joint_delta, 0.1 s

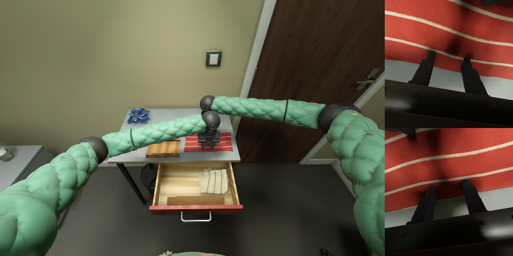R joints 71 32 -94 93 78 -80 -118, 761 -84 815, -11 0 -99, 0 100 0, 43. L joints 54 20 -78 101 55 -94 76, 666 -84 816, 4 0 -100, 0 -100 0, 44. Torso joints 756. Base. Head 0 46. Camera 146 -2 1515, 69 0 -72, 0 -100 0

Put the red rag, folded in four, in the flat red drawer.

R498499499499498502500500 L498500499498498503499500 B500500500
